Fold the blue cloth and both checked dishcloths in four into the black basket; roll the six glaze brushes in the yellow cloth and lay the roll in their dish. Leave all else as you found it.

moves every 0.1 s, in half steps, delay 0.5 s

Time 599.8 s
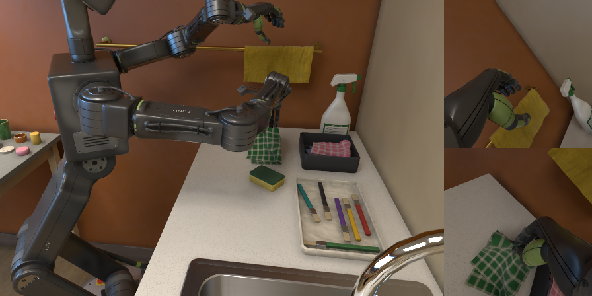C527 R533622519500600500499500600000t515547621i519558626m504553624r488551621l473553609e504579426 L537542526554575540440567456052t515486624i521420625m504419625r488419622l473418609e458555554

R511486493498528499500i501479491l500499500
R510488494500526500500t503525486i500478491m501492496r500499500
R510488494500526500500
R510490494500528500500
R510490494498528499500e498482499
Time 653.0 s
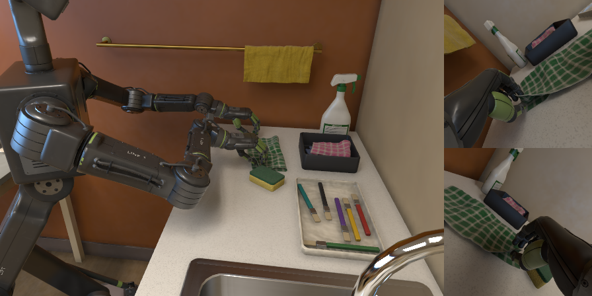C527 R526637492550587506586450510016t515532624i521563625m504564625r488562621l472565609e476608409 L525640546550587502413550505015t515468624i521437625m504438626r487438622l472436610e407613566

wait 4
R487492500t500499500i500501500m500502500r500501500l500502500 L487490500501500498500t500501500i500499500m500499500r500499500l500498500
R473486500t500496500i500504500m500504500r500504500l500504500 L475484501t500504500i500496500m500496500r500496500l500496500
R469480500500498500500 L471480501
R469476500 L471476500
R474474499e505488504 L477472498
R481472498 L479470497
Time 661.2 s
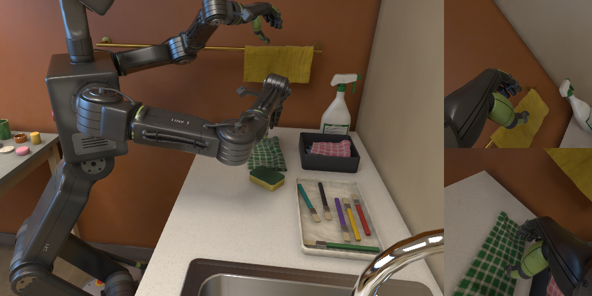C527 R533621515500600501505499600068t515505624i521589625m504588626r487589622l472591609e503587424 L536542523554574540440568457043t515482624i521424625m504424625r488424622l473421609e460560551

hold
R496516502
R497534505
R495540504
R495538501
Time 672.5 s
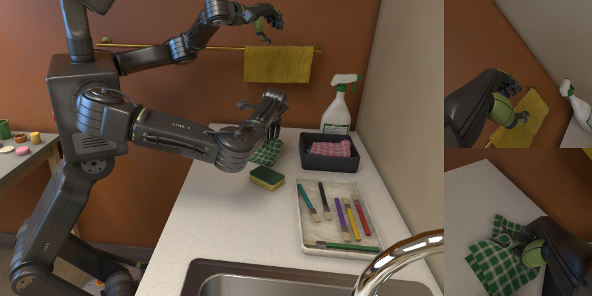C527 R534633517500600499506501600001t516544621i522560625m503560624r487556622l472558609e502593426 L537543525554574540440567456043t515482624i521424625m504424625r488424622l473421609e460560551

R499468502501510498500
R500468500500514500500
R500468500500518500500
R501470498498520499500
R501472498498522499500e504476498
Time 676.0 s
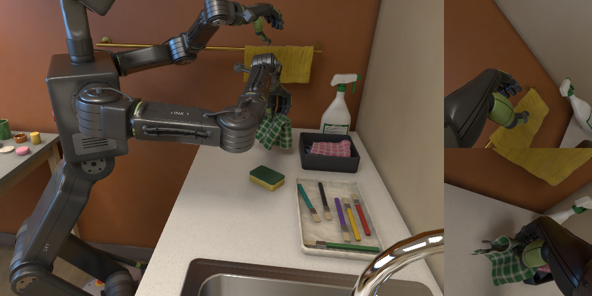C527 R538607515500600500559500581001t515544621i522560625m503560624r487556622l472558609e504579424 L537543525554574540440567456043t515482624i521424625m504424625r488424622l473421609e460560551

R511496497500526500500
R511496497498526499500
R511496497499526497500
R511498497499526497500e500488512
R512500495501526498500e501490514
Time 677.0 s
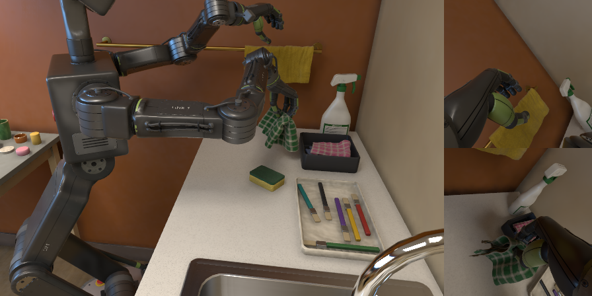C527 R545606513500600500590500544000t515544621i522560625m503560624r487556622l472558609e504575429 L537543525554574540440567456043t515482624i521424625m504424625r488424622l473421609e460560551

R518500497499526497500
R519500499499524497500
R523502497499518495500
R523504497500512493500
R526508494500510493500
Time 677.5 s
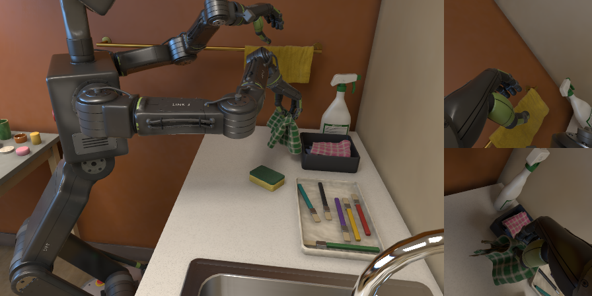C527 R550606511502600500598498518000t515544621i522560625m503560624r487556622l472558609e504574433 L537543525554574540440567456043t515482624i521424625m504424625r488424622l473421609e460560551

R530510496500508493500
R530512496500506493500
R530514496501506491500
R531514495501506491500
R530512496498506492500m501495498
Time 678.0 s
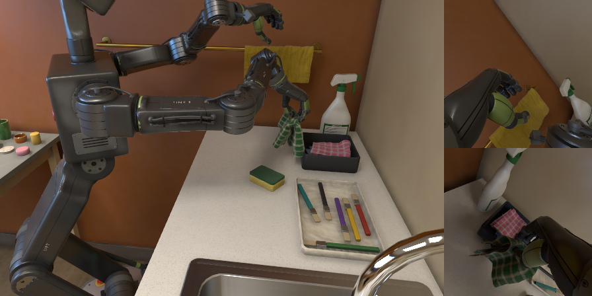C527 R557607510506600500600494498000t515544621i522560625m503560624r487556622l472558609e504574438 L537543525554574540440567456043t515482624i521424625m504424625r488424622l473421609e460560551

R527514497498504492500
R527516497500500493500
R528516495500500493500t502514495
R526516494500500493500
R525516496501500491500i499489496e498504508
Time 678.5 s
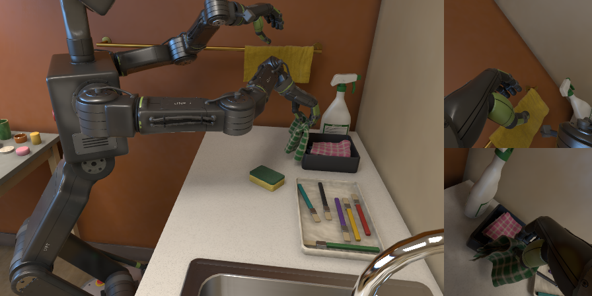C527 R567611509513599499599487492000t515544621i522560625m503560625r487556622l472558609e504576441 L537543525554574540440567456043t515482624i521424625m504424625r488424622l473421609e460560551

R527516497501500491500m500494498r500498500l500499500
R527512497500500493500t502514494i499488496m500493498
R527512497500500493500
R530510496500500493500
R531508495499500495500i499487495l500499500
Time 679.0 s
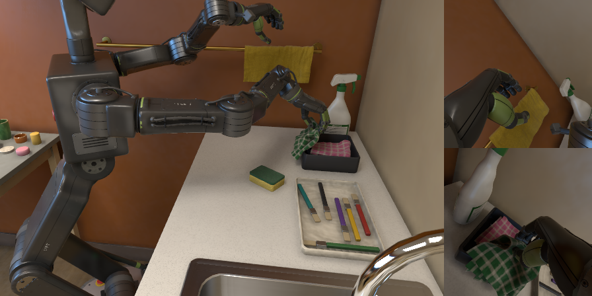C527 R576616507519598498598481490000t515545622i522560625m504560625r487556622l472558609e503579443 L537543525554574540440567456043t515482624i521424625m504424625r488424622l473421609e460560551

R531506495500500493500
R531508495500500493500t503515494
R528510495500500493500
R525512496500500493500
R521518496500500493500
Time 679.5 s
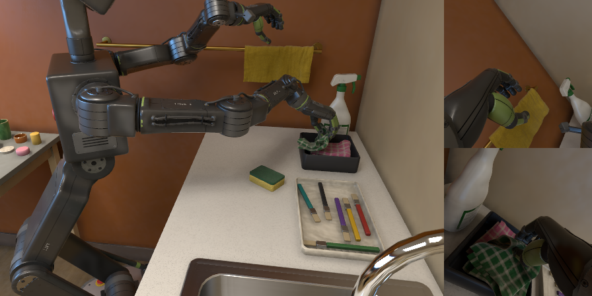C527 R585620506525597497596475491000t515545622i522560626m504560626r487555622l472557609e502580447 L537543525554574540440567456043t515482624i521424625m504424625r488424622l473421609e460560552

R515522497500500493500t502515493
R506514497
R498502499499500497500
Rm500492497
hold
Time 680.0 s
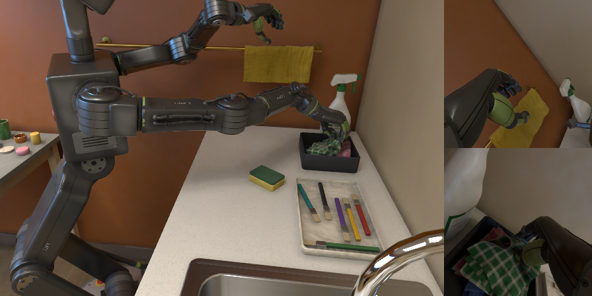C527 R593623505530595497595470491000t515545622i522560625m504560626r487555622l472556609e500582454 L537543525554574540440567456043t515482624i521424625m504424625r488424622l473421609e460560551

hold
hold
R494496499
hold
hold
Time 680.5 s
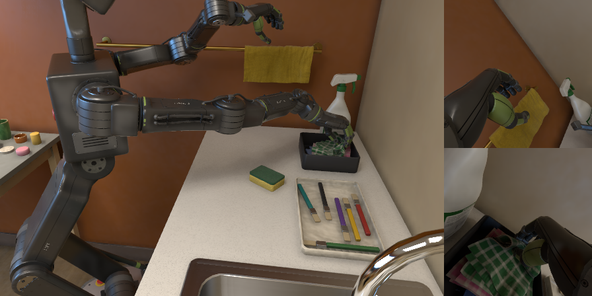C527 R597627505534594496594466491000t515545622i522560625m503560626r487555622l472556609e499584458 L537543525554574540440567456043t515482624i521424625m504424625r488424622l473421609e460560551

Rm501493497
Rt502507497i499492497m501496498r500502500l500503500
Rt501493501i499501499m501502499r500508500l500508500
Rt500483502i499507500m500507499r501508499l500511500
Rt500481503i500508501m500508500r500509499
R494496499m500505500r500506500l500506500
Rt500495500i500502500
Rl500502500
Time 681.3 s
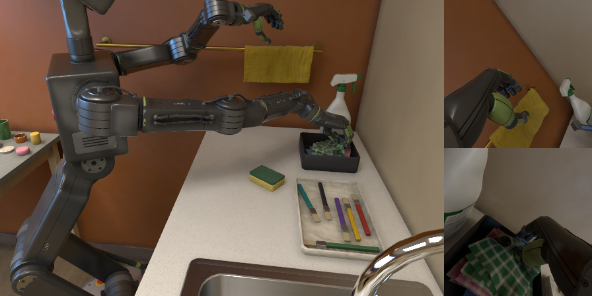C527 R597627505534594496594466491001t515544622i522560625m504560626r487557622l472558609e499584457 L537543525554574540440567456043t515482624i521424625m504424625r488424622l473421609e460560551

Rt500501500
hold
hold
hold
hold
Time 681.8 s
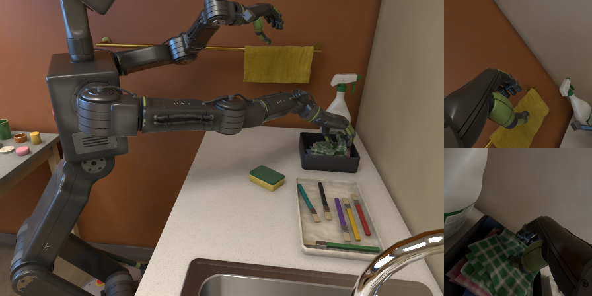C527 R597627505534594496594466491026t515526624i521567625m504567625r487567622l472569609e499584457 L537543525554574540440567456043t515482624i521424625m504424625r488424622l473421609e460560551

hold
R504496498500500493500
R511494497499500486500
R514494496499500486500
R515492497499500486500
R513488498499500486500
R510484499498500487500
R503482499499500490500
R496478500500500493500
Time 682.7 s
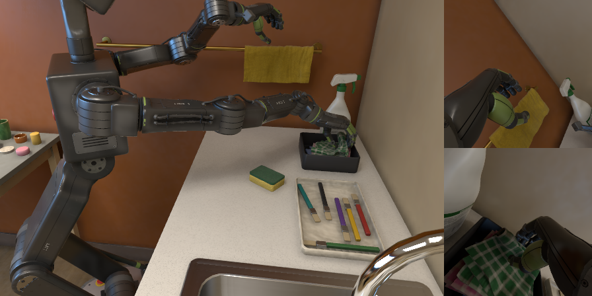C527 R599626504539592496592461491026t515526625i521567625m504567625r487567622l472570609e499584458 L537543525554574540440567456043t515482624i521424625m504424625r488424622l473421609e460560551

R493476496500500496500
R490474497500500496500
R489472498
R489472498499500497500
R491474499499500497500
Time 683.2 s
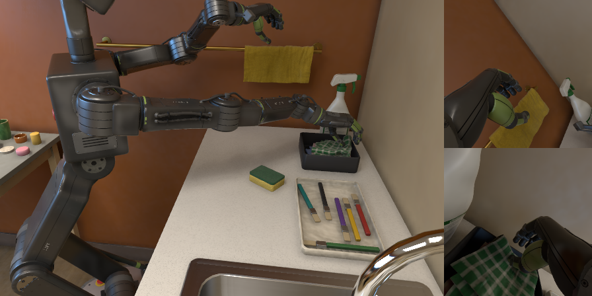C527 R604623504549587495587451492026t515526625i521567625m504567625r487567622l472570609e497584462 L537543526554574540440567456043t515482624i521424625m504424625r488424622l473421609e460560551

R490478501
R488480500
R487478499500498500500
R485478498
R485480498e504486486
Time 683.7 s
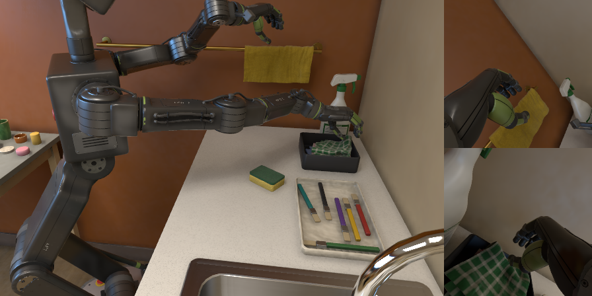C527 R603617504552585495585448492026t515526625i521567625m504567625r487567622l472570609e500582456 L537543525554574540440567456043t515482624i521424625m504424625r488424622l473421609e460560551

R481480501500498500500
R481480501
R479480500
R479482500
R477482500500498500500
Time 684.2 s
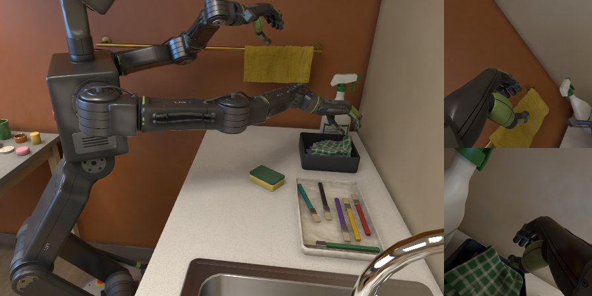C527 R601612504553585495585447492026t515526625i521567625m504567625r487567622l472570609e501580451 L537543525554574540440567456043t515482624i521424625m504424625r488424622l473421609e460560552

R475484499
R475484499500498500500
R475484499
R484490500
R492494502
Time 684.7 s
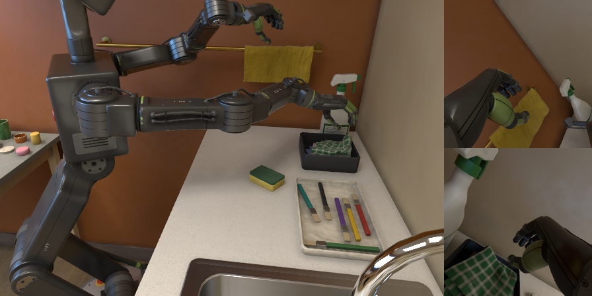C527 R597608504553585496585447493026t515526625i521567625m504567625r487567622l472570609e503577445 L537542525554574540440567456043t515482624i521424625m504424625r488424622l473421609e460560551

hold
R497498501
hold
hold
hold
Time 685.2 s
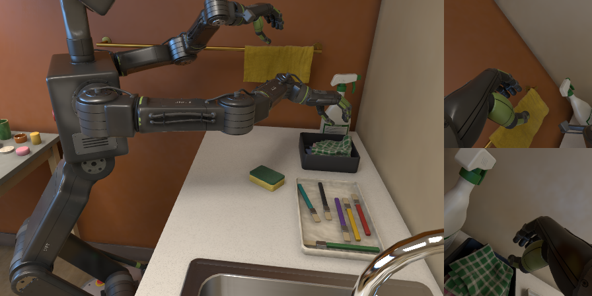C527 R591605504553585497585447494026t515526625i521567625m504567625r487567622l472570609e504576440 L537543525554574540440567456043t515482624i521424625m504424625r488424622l473421609e460560551

R497498501
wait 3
B497497498
B489489492
B478479483
B469470476
B463464472
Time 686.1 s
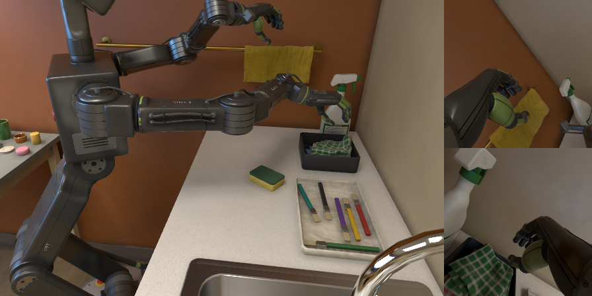C527 R591605504553585497585447494026t515526625i521567625m504567625r487567622l472570609e504576440 L537543525554574540440567456043t515482624i521424625m504424625r488424622l473421609e460560551

B462463472
B465467475
B474475480
B485485488
hold
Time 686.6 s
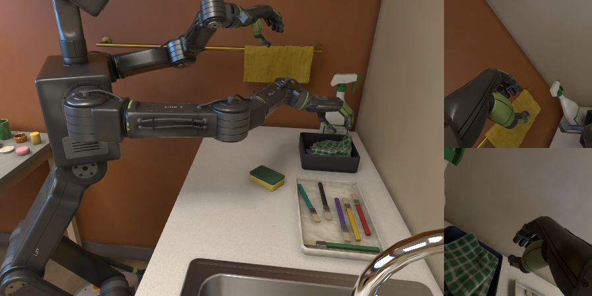C527 R588605485552585493584447491026t515526625i521567625m504567625r487567622l472570609e497576424 L535543510555575537438567458043t515482624i521424625m504424625r488424622l473421609e458560537

hold
hold
hold
hold
hold
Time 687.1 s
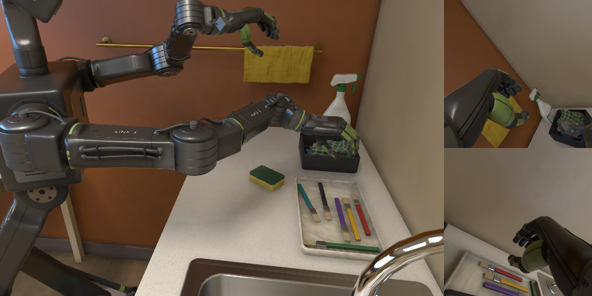C527 R577604446552585491583447483026t515526625i521567625m504567625r487567622l472570609e483576397 L526542474559574533435567465043t515482624i521424625m504424625r488424622l473421609e453561512

hold
hold
hold
hold
R481494499506496502500t500491500i500509500m500509500r500510500l500509500 L489508526490500498500e495502533
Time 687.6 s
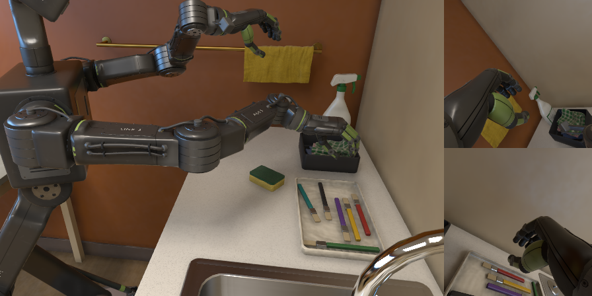C527 R578605448552585490583447483026t515526625i521567625m504567625r487567622l472570609e483576396 L527543476558574533435567464043t515482624i521424625m504424625r488424622l473421609e454560512

R466490494511492505500t500489500i500510500m500510500r500511500l500511500 L481520551480498496500e492516562
R462488497513490505500 L479524565478498495500e490530565
R462490502513490505500 L481526566478498495500
R463494500512490507500i500501500m500501500 L482528564477498497500
R464492498512490507500 L483526562476498496500
